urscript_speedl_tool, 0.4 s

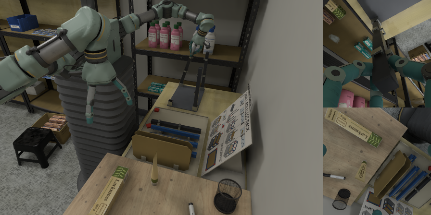R -175 363 539, 0 100 0, 26 0 97, 142, tips 0 -82 147, 71 41 147, -71 41 147. L 228 481 1383, -25 93 27, -37 17 -91, 14, tips 0 26 146, 7 -6 143, -8 -6 143. Base. Camera 781, 2 57 82, 100 -3 0

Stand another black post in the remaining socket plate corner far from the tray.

speedl(in_tool([-0.001, -0.001, 0.000, 0.00, 0.00, 0.00]), a=5) # right
rq_move(0) # right
set_thumb([0.000, 0.000, 0.000]) # right
set_index([0.000, 0.000, 0.000]) # right
set_middle([0.000, 0.000, 0.000]) # right
speedl(in_tool([-0.041, -0.026, 0.021, -0.14, 0.20, 0.02]), a=5) # left
rq_move(255) # left
set_thumb([0.000, 0.000, 0.000]) # left
set_index([0.000, 0.000, 0.000]) # left
set_middle([0.000, 0.000, 0.000]) # left
set_base([0.000, 0.000, 0.000])
